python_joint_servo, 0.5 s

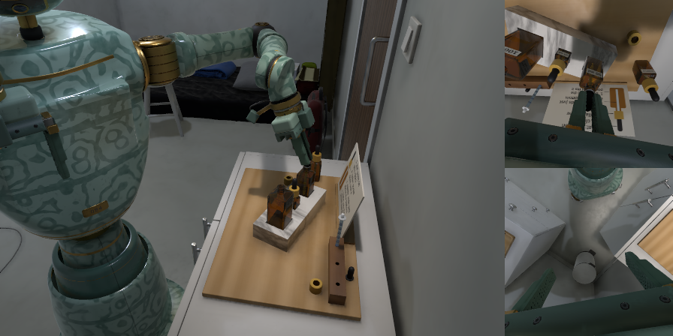R joints 137 37 -94 115 -95 115 -140, 389 -133 313, 0 0 -100, 0 100 0, 110. L joints 108 89 -95 132 99 -98 97, 433 413 152, 37 16 -91, -40 92 0, 10. Torso joints 255. Base. Camera 881 -142 600, -62 54 -56, 66 76 0
right.servo_j([2.390, 0.648, -1.642, 2.013, -1.657, 2.007, -2.441])
right.gripper.move(0.110)
left.servo_j([1.885, 1.555, -1.658, 2.296, 1.729, -1.710, 1.701])
left.gripper.move(0.010)
torso.move(0.255)
base.move(0.000, 0.000, 0.000)

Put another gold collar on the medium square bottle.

right.servo_j([2.392, 0.647, -1.641, 2.011, -1.657, 2.009, -2.442])
left.servo_j([1.889, 1.549, -1.648, 2.285, 1.768, -1.731, 1.699])
left.gripper.move(0.026)
